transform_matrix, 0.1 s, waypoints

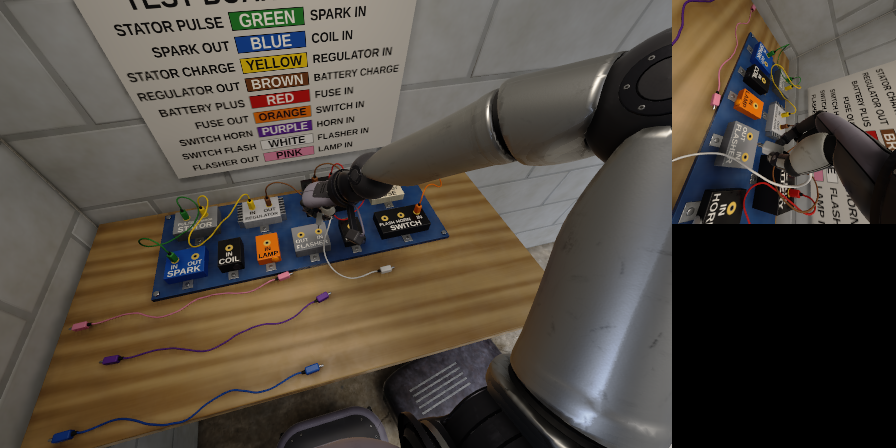R 502 -81 165, 25 -11 -96, 52 85 3, 2, tips 13 30 104, 14 51 105, 5 38 52, -8 36 46. Base. Head -14 52. Camera 124 -20 617, 60 -15 -78, -25 -97 0
matrix: -0.815 0.522 0.250 0.502 0.511 0.852 -0.114 -0.081 -0.272 0.035 -0.962 0.165; gripper: 0.002; thumb: 0.013 0.030 0.104; index: 0.014 0.051 0.105; middle: 0.005 0.038 0.052; ring: -0.008 0.036 0.046
base: 0.000 0.000 0.000
head: -0.248 0.899

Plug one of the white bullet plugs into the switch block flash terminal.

matrix: -0.829 0.352 0.435 0.519 0.327 0.936 -0.133 -0.149 -0.454 0.032 -0.890 0.152; gripper: 0.000; thumb: 0.014 0.041 0.100; index: 0.015 0.040 0.101; middle: 0.005 0.038 0.053; ring: -0.008 0.035 0.047
base: 0.000 -0.001 0.000
